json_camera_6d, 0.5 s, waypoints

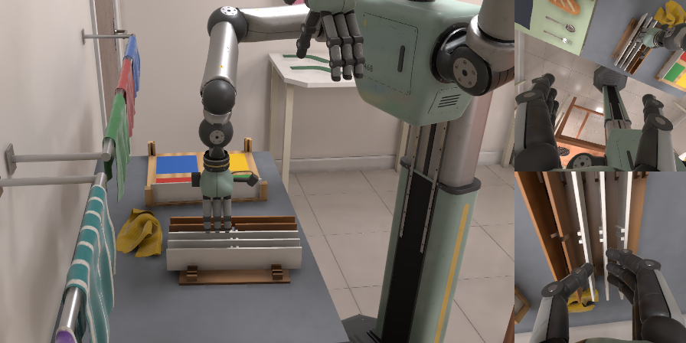R -96 123 1313, -2 91 42, 7 42 -91, 18, tips 0 -19 145, 23 17 146, 0 17 146, -23 17 146. L 118 -199 978, -3 90 44, -45 -40 79, 126, tips 0 76 145, 23 -74 147, 0 -74 147, -23 -74 147. Base. Camera 800, 3 -90 -44
{"right": {"position": [-0.096, 0.123, 1.313], "rotation": [0.997, -0.014, 0.074, 0.073, 0.419, -0.905], "gripper": 0.018, "thumb": [0.000, -0.019, 0.145], "index": [0.023, 0.017, 0.146], "middle": [0.000, 0.017, 0.146], "ring": [-0.023, 0.017, 0.146]}, "left": {"position": [0.118, -0.199, 0.978], "rotation": [-0.891, 0.179, -0.417, -0.453, -0.403, 0.795], "gripper": 0.126, "thumb": [0.000, 0.076, 0.145], "index": [0.023, -0.074, 0.147], "middle": [0.000, -0.074, 0.147], "ring": [-0.023, -0.074, 0.147]}, "base": [0.000, 0.000, 0.000]}

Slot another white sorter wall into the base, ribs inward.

{"right": {"position": [-0.083, 0.162, 1.277], "rotation": [0.998, -0.006, 0.064, 0.060, 0.437, -0.897], "gripper": 0.018, "thumb": [0.000, -0.019, 0.145], "index": [0.023, 0.017, 0.146], "middle": [0.000, 0.017, 0.146], "ring": [-0.023, 0.017, 0.146]}, "left": {"position": [0.119, -0.199, 0.977], "rotation": [-0.891, 0.179, -0.417, -0.453, -0.403, 0.795], "gripper": 0.126, "thumb": [0.000, 0.076, 0.145], "index": [0.023, -0.074, 0.147], "middle": [0.000, -0.074, 0.147], "ring": [-0.023, -0.074, 0.147]}, "base": [0.000, 0.000, 0.000]}
